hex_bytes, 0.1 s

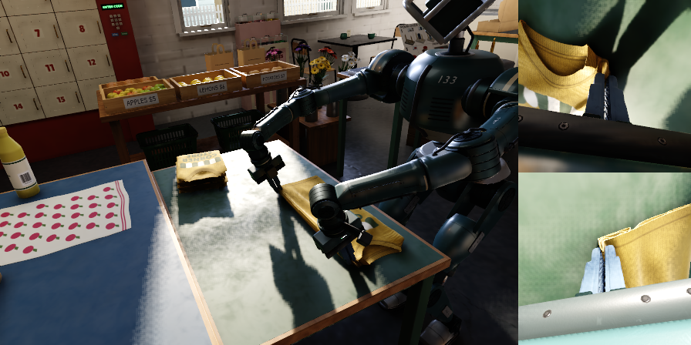R 22 595 993, 35 93 15, 84 -38 40, 4. L 183 599 643, 34 93 16, -84 38 -40, 4. Base. Camera 618, -3 47 88, 100 7 0

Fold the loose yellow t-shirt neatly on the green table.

7F97EB7EA7FC80C805F277FE8127E9800800800FFF800800800
